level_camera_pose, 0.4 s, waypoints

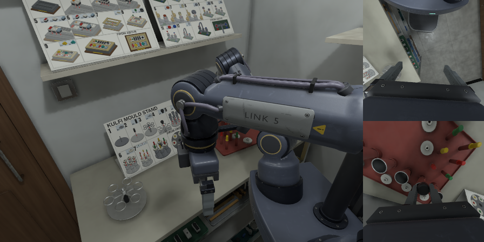R 195 580 1038, -1 100 1, -51 0 -86, 30. L 16 351 296, 0 100 0, 11 0 -99, 110. Base. Camera 727, -4 51 86, 100 9 0
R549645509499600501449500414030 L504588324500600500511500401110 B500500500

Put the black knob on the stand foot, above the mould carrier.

R520646482500600500451500413000
